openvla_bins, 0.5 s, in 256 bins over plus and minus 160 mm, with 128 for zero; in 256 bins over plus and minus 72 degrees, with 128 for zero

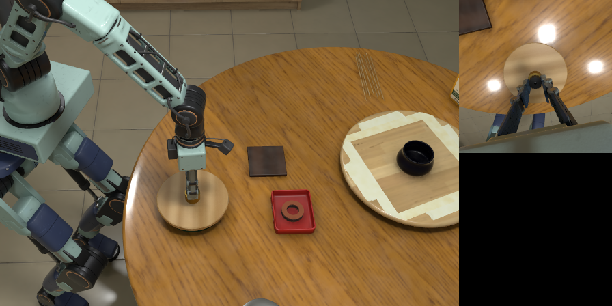R -91 81 1396, -3 63 78, 12 77 -62, 28. Base. Camera 1224, 2 -63 -77

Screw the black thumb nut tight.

128 128 128 126 195 209 0 128 128 128
